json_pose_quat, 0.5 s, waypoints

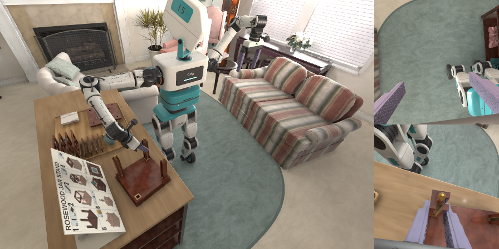R 306 -407 934, -9 49 -87, 98 17 0, 25. L 298 324 1267, 0 0 -100, 0 -100 0, 128. Base. Camera 952 -605 1716, -59 45 -67, 56 83 6
{"right": {"position": [0.306, -0.407, 0.934], "rotation": [0.197, -0.622, -0.740, -0.163], "gripper": 0.025}, "left": {"position": [0.298, 0.324, 1.267], "rotation": [0.000, 1.000, 0.000, 0.000], "gripper": 0.128}, "base": [0.000, 0.000, 0.000]}

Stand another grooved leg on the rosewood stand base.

{"right": {"position": [0.306, -0.408, 0.927], "rotation": [0.197, -0.622, -0.740, -0.164], "gripper": 0.000}}
